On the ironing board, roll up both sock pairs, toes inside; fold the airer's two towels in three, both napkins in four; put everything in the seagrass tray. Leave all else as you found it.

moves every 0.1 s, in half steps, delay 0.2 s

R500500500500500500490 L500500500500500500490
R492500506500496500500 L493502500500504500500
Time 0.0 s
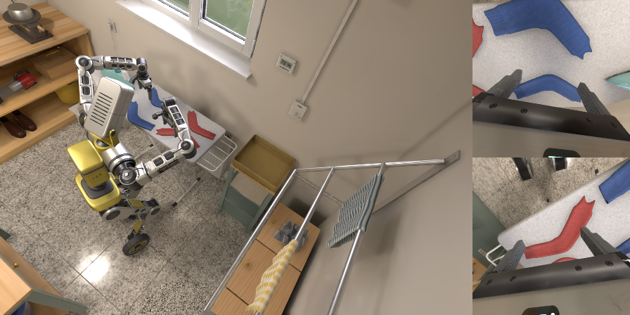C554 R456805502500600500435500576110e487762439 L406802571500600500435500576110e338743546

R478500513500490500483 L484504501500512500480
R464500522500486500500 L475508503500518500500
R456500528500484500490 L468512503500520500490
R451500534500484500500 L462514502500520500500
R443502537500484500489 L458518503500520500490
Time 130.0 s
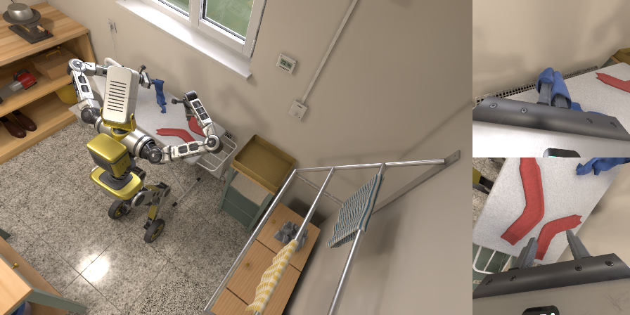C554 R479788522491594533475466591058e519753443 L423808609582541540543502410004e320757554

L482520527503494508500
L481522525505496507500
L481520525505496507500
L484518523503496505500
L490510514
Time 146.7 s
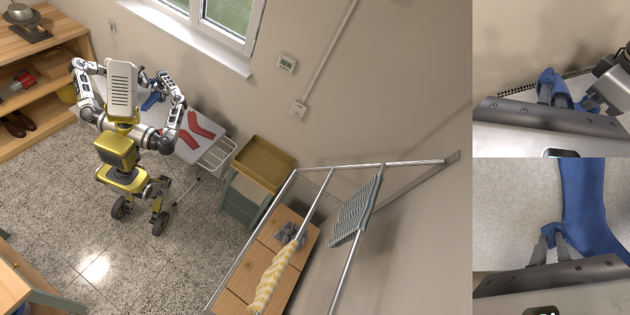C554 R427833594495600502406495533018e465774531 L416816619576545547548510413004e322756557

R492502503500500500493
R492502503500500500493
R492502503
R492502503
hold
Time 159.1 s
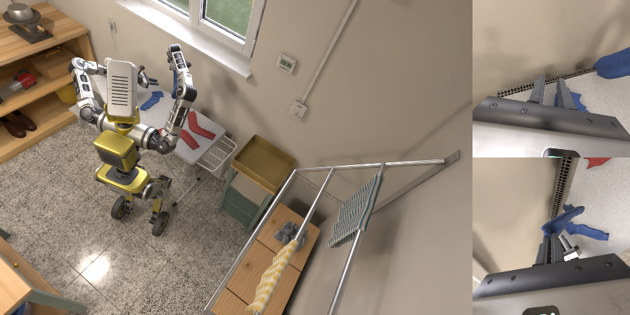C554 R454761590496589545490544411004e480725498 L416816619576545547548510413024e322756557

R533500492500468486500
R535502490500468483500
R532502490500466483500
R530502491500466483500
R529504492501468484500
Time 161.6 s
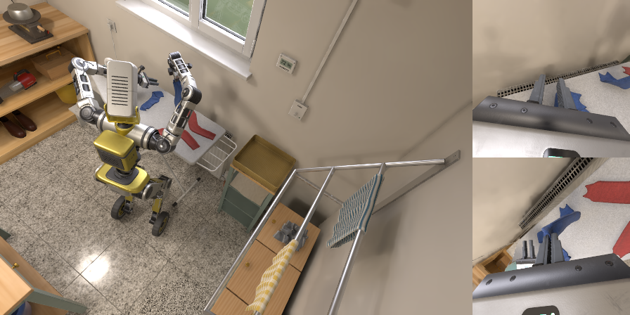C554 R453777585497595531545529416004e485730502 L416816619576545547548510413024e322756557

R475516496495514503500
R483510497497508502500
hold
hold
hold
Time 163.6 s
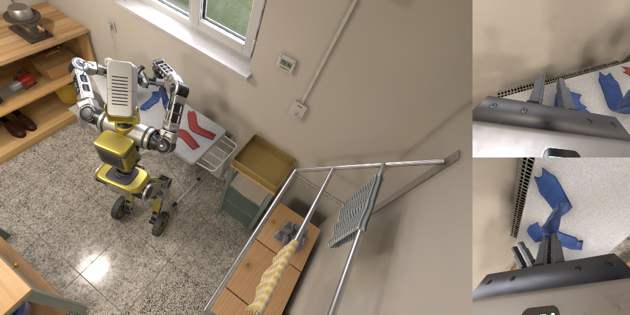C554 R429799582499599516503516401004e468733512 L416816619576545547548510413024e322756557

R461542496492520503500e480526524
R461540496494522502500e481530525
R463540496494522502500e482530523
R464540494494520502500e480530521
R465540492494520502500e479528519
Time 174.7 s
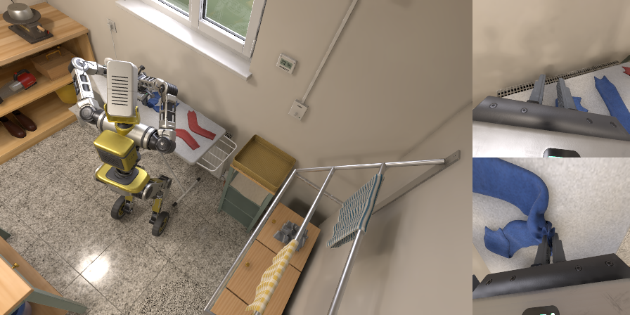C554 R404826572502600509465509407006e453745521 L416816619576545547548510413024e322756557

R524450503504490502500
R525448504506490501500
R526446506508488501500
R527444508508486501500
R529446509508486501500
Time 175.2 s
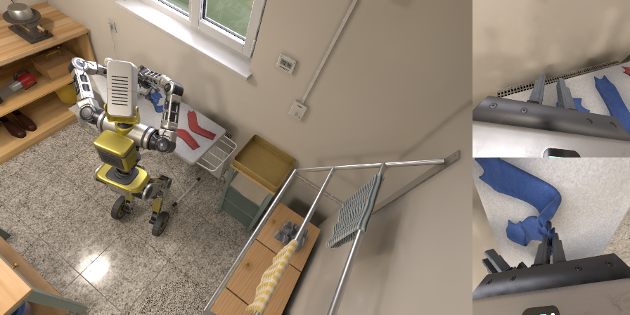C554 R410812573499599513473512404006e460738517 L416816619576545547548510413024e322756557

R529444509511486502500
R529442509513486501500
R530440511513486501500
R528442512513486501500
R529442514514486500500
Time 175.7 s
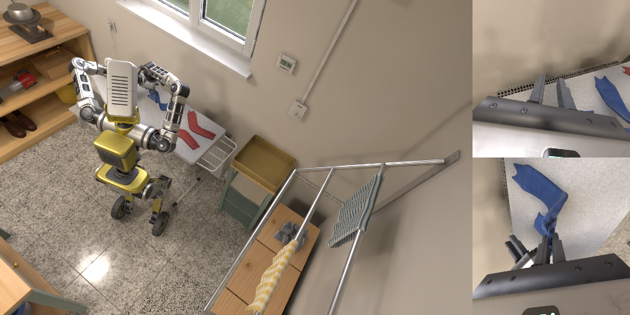C554 R418797575495597522485521403006e469733511 L416816619576545547548510413024e322756557

R529442514516484499500
R529440514517486500500
R528440512517486500500
R526442513518486497500
R525442514518488497500
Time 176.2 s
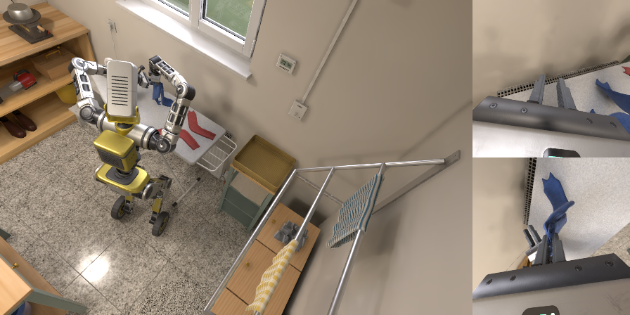C554 R426782579491594534498534406006e477729505 L416816619576545547548510413024e322756557

R523442516518488497500
R520442515518488497500
R520440515518488497500
R520442515518490497500
R520444515518490497500
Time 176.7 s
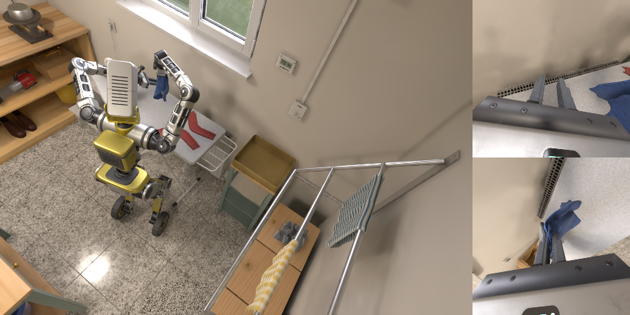C554 R432766583488587547509548413006e482727500 L416816619576545547548510413024e322756557

R518444515518490497500
R516442516518490497500
R516442516518490497500
R515446514518492497500
R511466509
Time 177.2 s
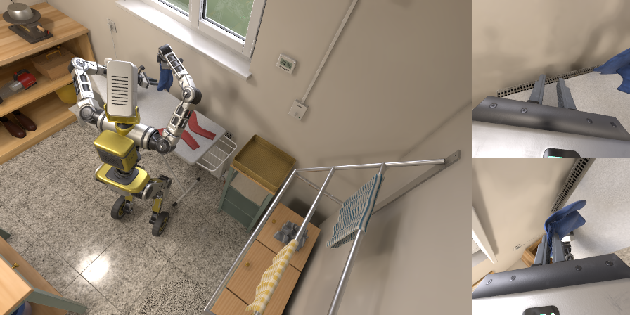C554 R437751587485579559518561423006e485726497 L416816619576545547548510413024e322756557

R505488504504498499500
hold
hold
hold
hold
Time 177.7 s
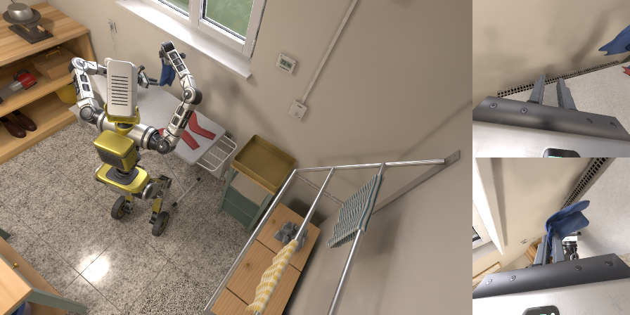C554 R439743589483575564522567429006e486726496 L416816619576545547548510413024e322756557

hold
hold
hold
hold
hold
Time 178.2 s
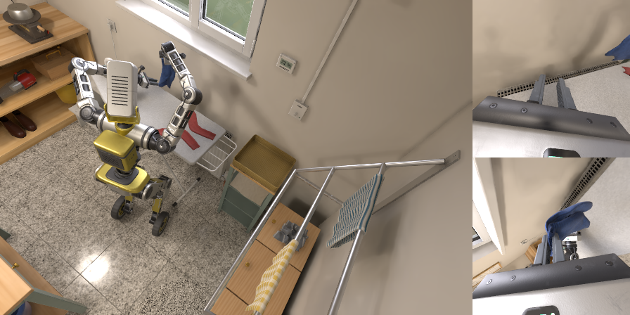C554 R439743589483575564522567429006e486726496 L416816619576545547548510413024e322756557

hold
hold
hold
hold
hold
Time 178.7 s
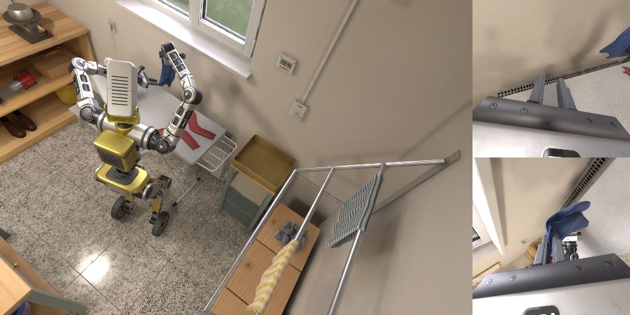C554 R439744589483575564522567429006e486726496 L416816619576545547548510413024e322756557

hold
hold
hold
hold
hold
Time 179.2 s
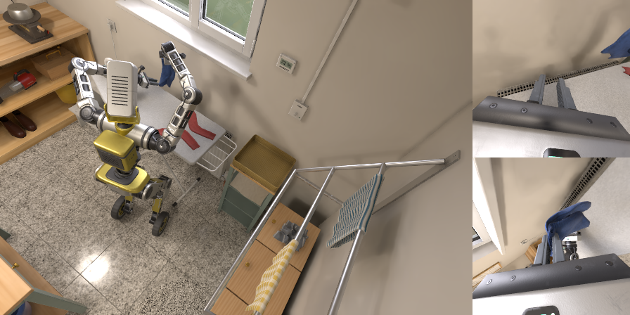C554 R439744589483575564522567429006e486726496 L416816619576545547548510413024e322756557

hold
hold
hold
hold
hold
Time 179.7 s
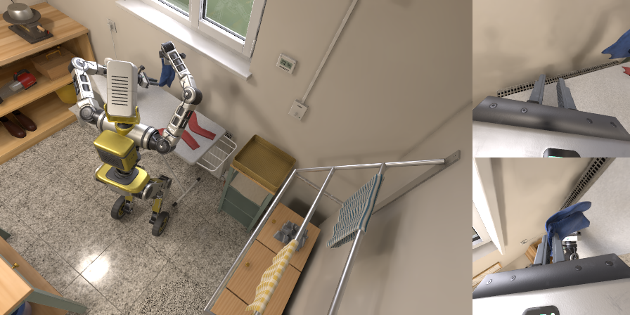C554 R439744589483575564522567429006e486726496 L416816619576545547548510413024e322756557

hold
hold
hold
hold
hold
hold
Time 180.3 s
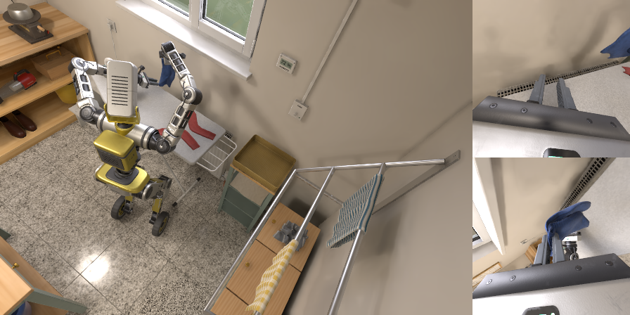C554 R439744589483575564522567429006e486726496 L416816619576545547548510413024e322756557

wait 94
L502498499500500500510
R500502500502498499500 L505490489496502498500
R500504500500494500500 L508480477494506495518
R503508500499490498500 L509474471497506495500
R507510503499488498500 L511474470500506500509
R508514501497484500500 L514474471503508500500
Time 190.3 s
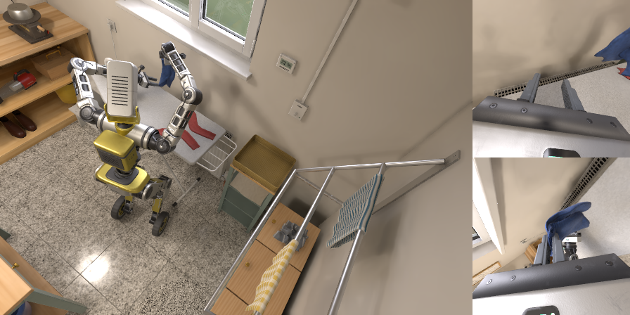C554 R439744589482575564523567429006e486726496 L417813617577545544547507412043e320757556

R510518503497480500500 L512476472503508500510
R510520503497476500500 L511478473503508500500
R511522502497474500500 L511478470503508500509
R513524501496472498500 L511478470503508500500
R513524501496472498500 L510482469503506500510
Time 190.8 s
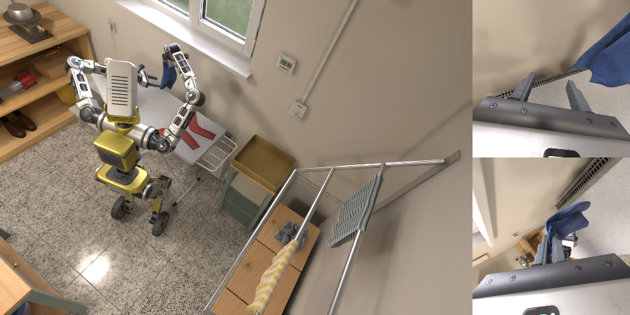C554 R441748589473576559535565432006e491731499 L420807609580544540541508409062e319752554

R513524501496472498500 L511482468503506500500
R514524502496472498500 L513482466503508500509
R511524502496472498500 L510484466500508500500
R511524502496474498500 L509488467500508500500
R510522500498476497500 L509488464500508500500
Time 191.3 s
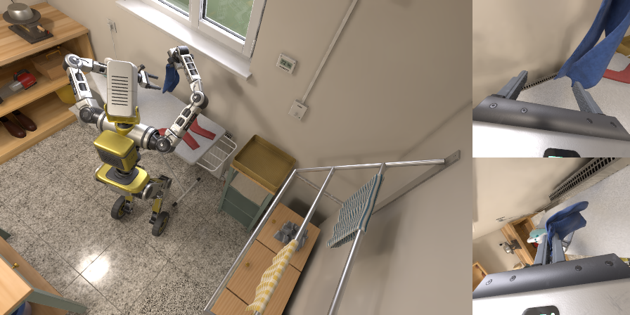C554 R445754589460579547552562441006e495738503 L423802601582544536535511407090e319747551

R510518500499478498500 L511488463500508500500
R508516501497482500500 L511490463500508500500
R507514500497484500500 L511490463500508500500
R504508499499488498500 L511490463500508500500
R504504499499494498500 L510492466500508500500
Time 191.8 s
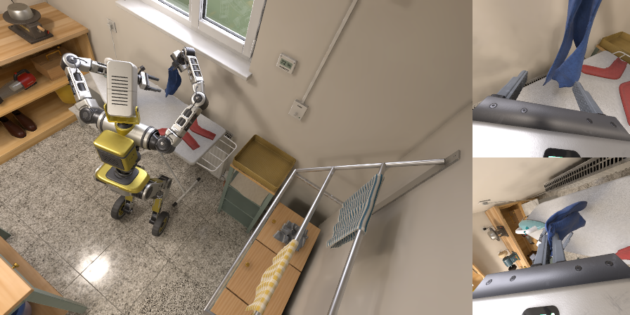C554 R448760590453580536564559452006e496744507 L425798591585544530528511405090e318745549

R503502500 L507496478
R501502502500498500500
hold
hold
hold
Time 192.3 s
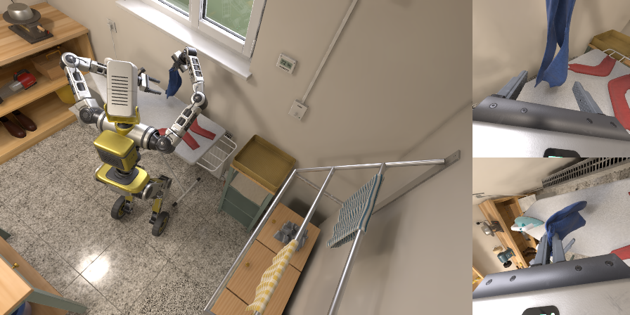C554 R448761590451581532568559455006e495745509 L427797585586544526523511403090e318743547

hold
hold
hold
hold
hold
hold
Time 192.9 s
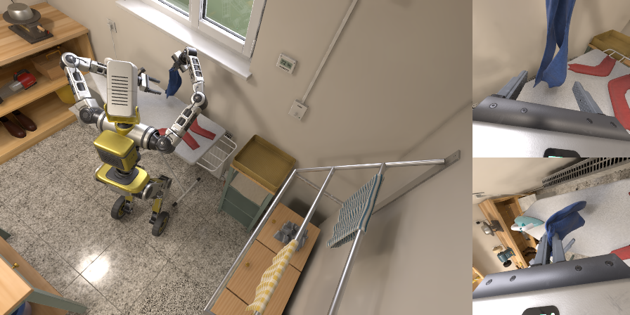C554 R448761590451581532568559455006e495745509 L427797585586544526523511403090e318743547

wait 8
R494500499
R489500495
R481498494
R475496493
R469496490
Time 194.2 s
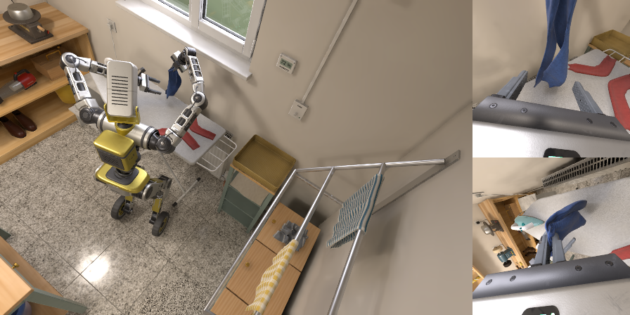C554 R447761589451581532568559455006e495745509 L427797585586544526523511403090e318743547

R463496489
R460496489
R459496487 L500498500500500500490
R461496486
R462496488e488486496 L500500500500500500480
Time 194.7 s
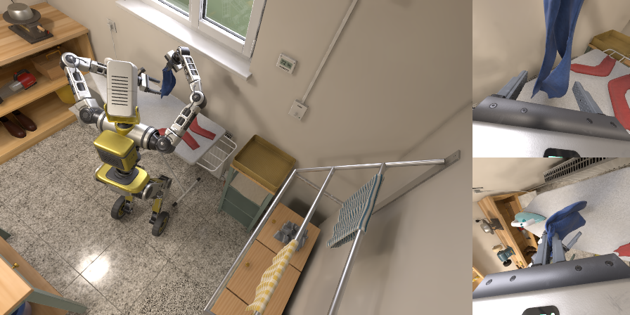C554 R438760587451581532568559455006e493743509 L427797585586544526523511403090e318743547

R466496490
R471498491 L500500500500500500488
R479498495
R488498496
hold
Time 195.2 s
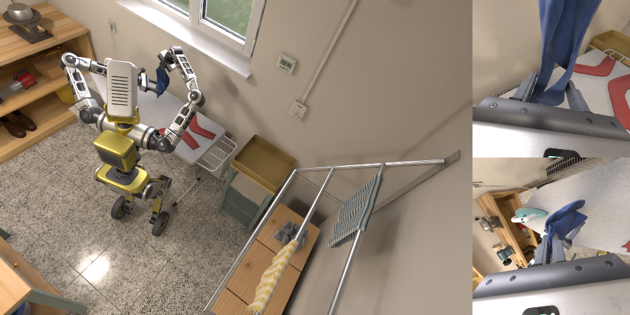C554 R429759584451581532568559455006e491740508 L427797585586544526523511403058e318743547

R497500500
L500500500500500500488
R500500500
L500500500500500500490
hold
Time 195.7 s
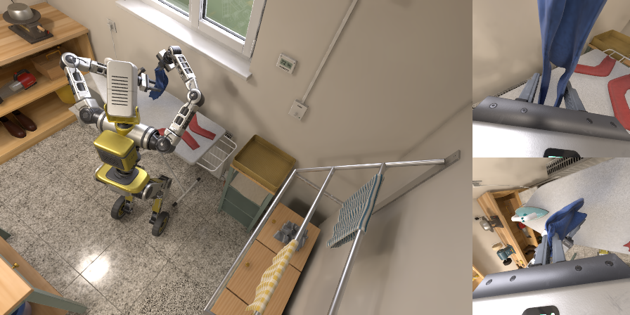C554 R428759583451581532568559455006e490740508 L427797585586544526523511403046e318743547

L500500500500500500491
hold
L500500500500500500493
hold
hold
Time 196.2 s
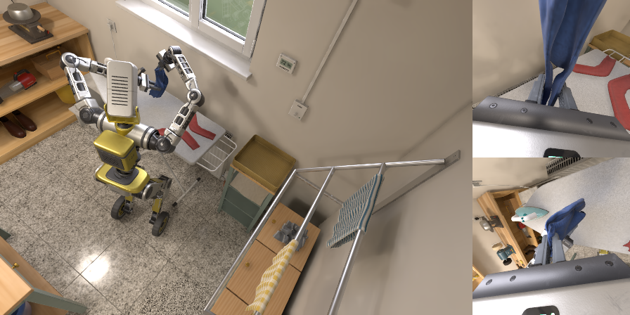C554 R428759583451581532568559455006e490740508 L427797585586544526523511403020e318743547

hold
hold
hold
hold
hold
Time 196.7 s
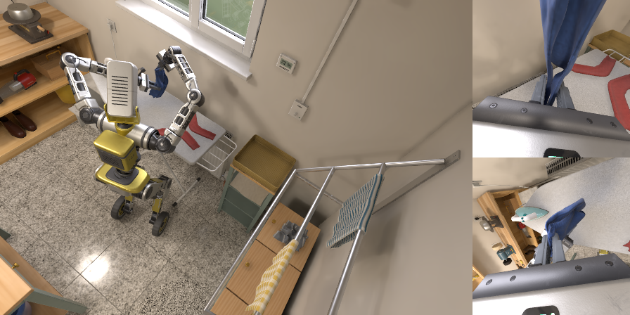C554 R428759583451581532568559455006e490740508 L427797585586544526523511403020e318743547

hold
hold
hold
hold
hold
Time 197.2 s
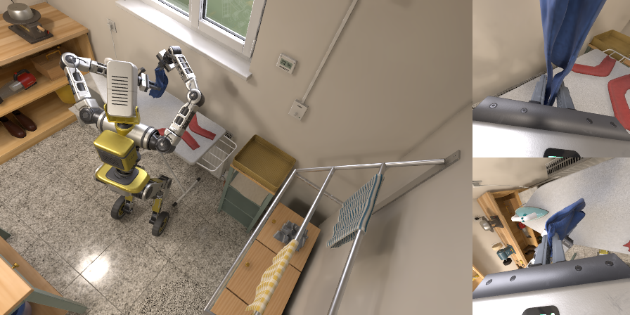C554 R428759583451581532568559455006e490740508 L427797585586544526523511403020e318743547

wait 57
R503498500
R503494500
R507488500
R510484500
R513480501
R513478501
R514476502
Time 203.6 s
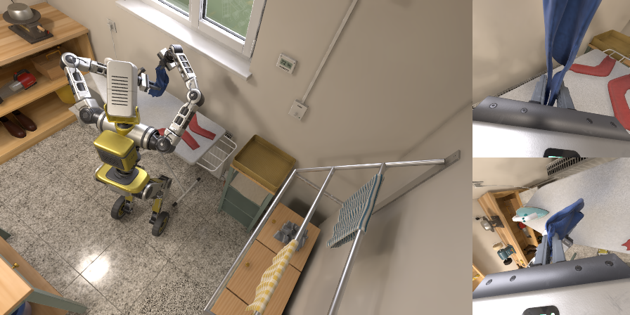C554 R430756584451581532568559455006e490739508 L427797585586544526523511403020e318743547

R514474502 L500500500500500500496
R516476501
R516476501
R514480502
R510482500
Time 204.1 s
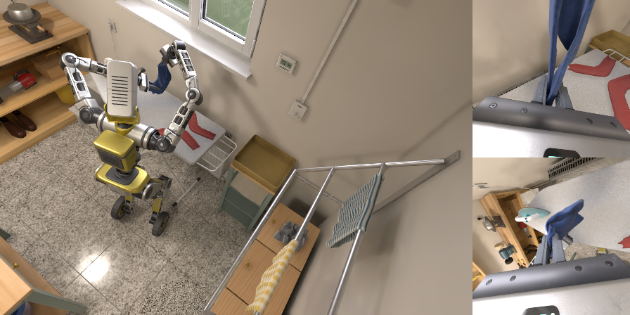C554 R434750584451581532568559455006e488738508 L427797585586544526523511403016e318743547

R506488501
R504492502
R504496502
hold
hold
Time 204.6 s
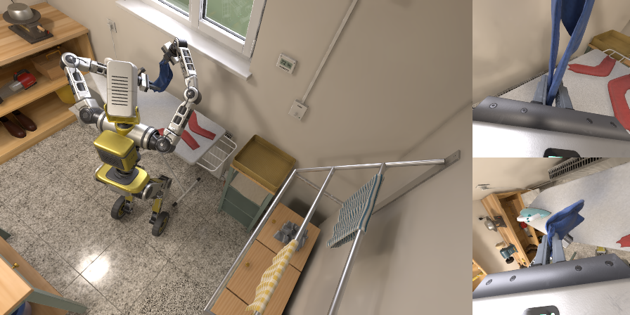C554 R436746585451581532568559455006e486737508 L427797585586544526523511403016e318743547

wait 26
R503498500
R508496501
R511496502
R511496502
R511496502
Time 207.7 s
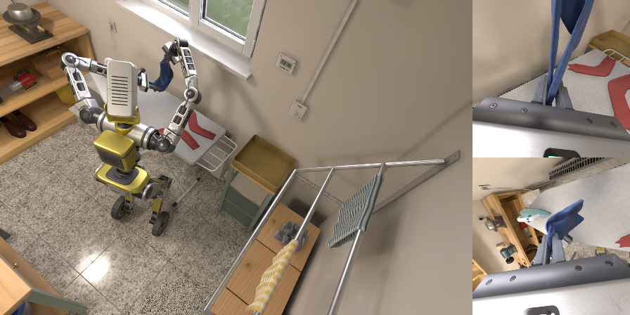C554 R437746585451581532568559455006e486737508 L427797585586544526523511403016e318743547

R508496501
R506498501
hold
hold
hold
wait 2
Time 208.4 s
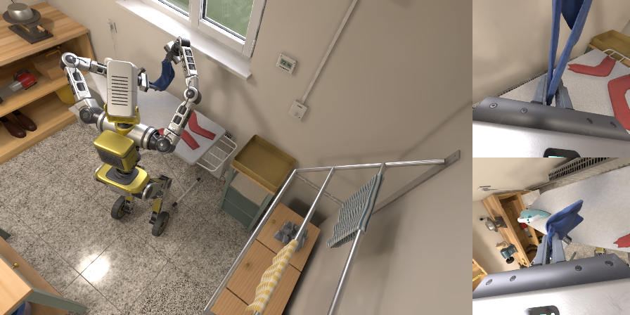C554 R439745585451581532568559455006e486737508 L427797585586544526523511403016e318743547

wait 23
L500500500500500500508
R500500500502498499500
R500500500503494498500
R500500500508488497500
R500500500511482495500
R497500500513478494500
R497502500514474492500
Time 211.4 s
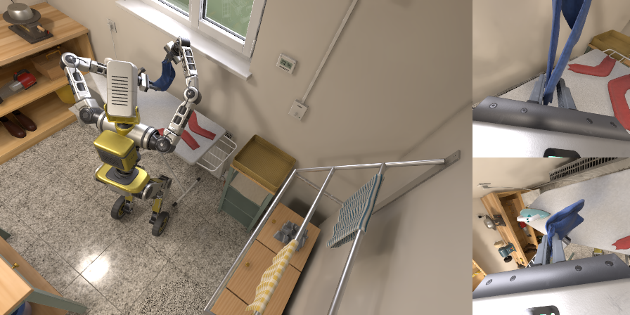C554 R439745585451581532570559460006e486737508 L427797585586544526523511403024e318743547

R497502500514472492500
R499502498517470493500
R497500500519470492500
R497502500519470492500
R497502500516472491500
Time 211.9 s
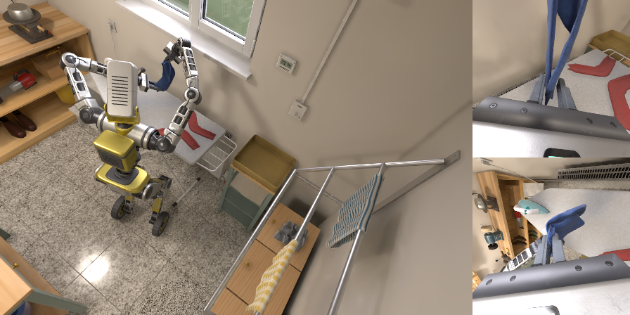C554 R438745585448580531580558486006e487739509 L427797585586544526523511403024e318743547

R497502500514474492500
R497500500513476494500
R499502498511480495500
R500500500508486497500
R500500500506492498500
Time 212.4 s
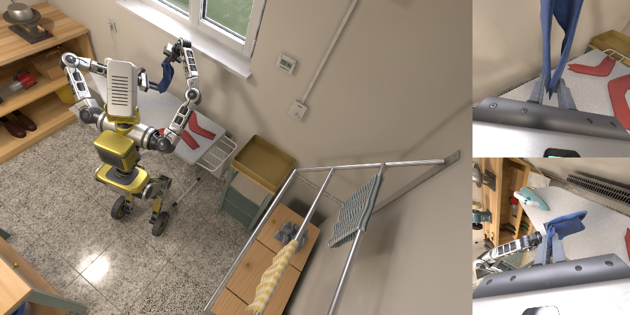C554 R438746585446579529584552514006e487740511 L427797585586544526523511403024e318743547

R500500500502496499500
hold
hold
hold
hold
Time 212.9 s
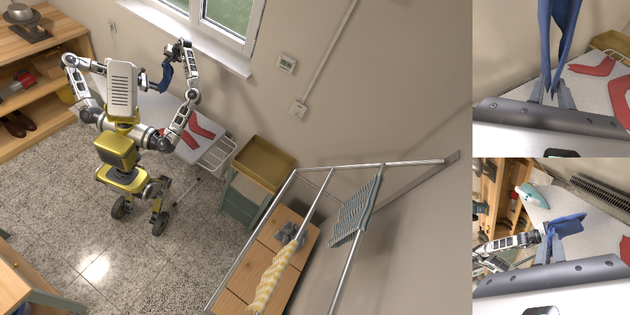C554 R438746585445579528584550522006e487741511 L427797585586544526523511403024e318743547

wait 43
R497500500
R496500498
R493500497
R492500496
R491500494
R491500494
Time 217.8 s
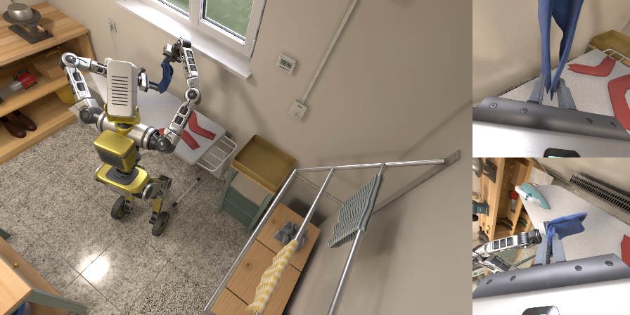C554 R437746584445579528584550522006e487741511 L427797585586544526523511403024e318743547

R489500495
R489500495
R492500496
R496500498
hold
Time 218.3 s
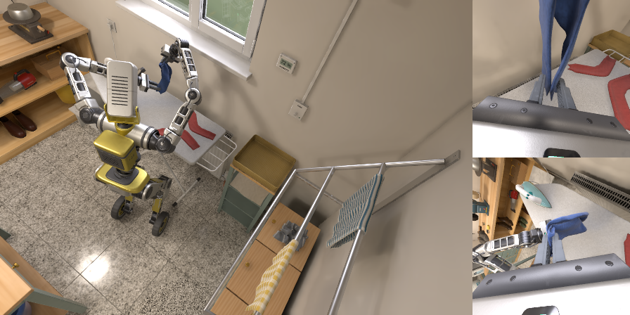C554 R434746583445579528584550522006e487740510 L427797585586544526523511403024e318743547

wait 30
R497498500
R496496498
R493496497
R490494497
R489494498
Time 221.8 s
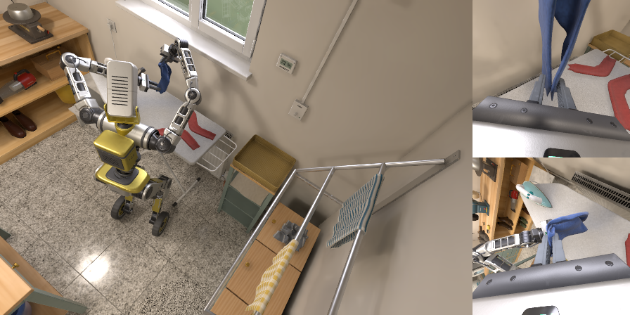C554 R433745583445579528584550522006e487740510 L427797585586544526523511403024e318743547

R490492497
R493494497
R494496499
hold
hold
